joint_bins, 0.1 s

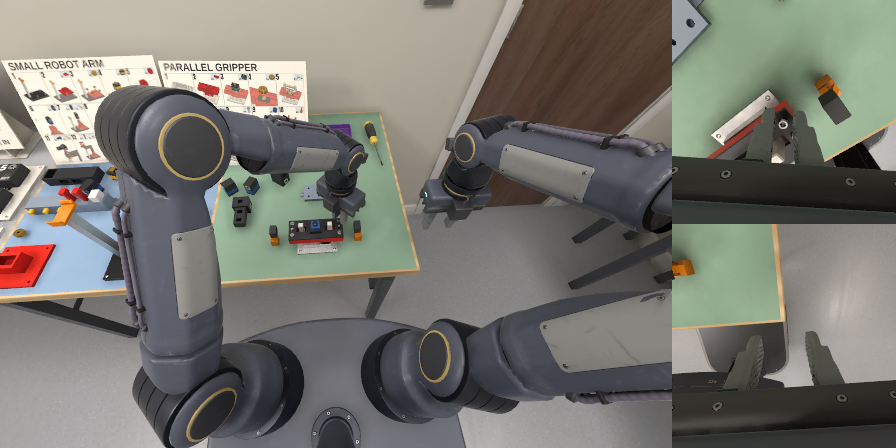R joints 13 1 16 119 -23 63 14, 337 -249 172, 0 0 -100, 0 -100 0, 40. L joints -36 47 -1 93 -19 53 5, 429 -44 79, 0 0 -100, -69 -72 0, 16. Torso joints 431. Base. Head -4 58. Camera 41 -6 670, 53 -4 -85, -7 -100 0

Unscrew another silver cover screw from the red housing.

128 128 128 128 128 128 128 93 129 128 130 128 127 129 121 38 128 128 128 128 128 128
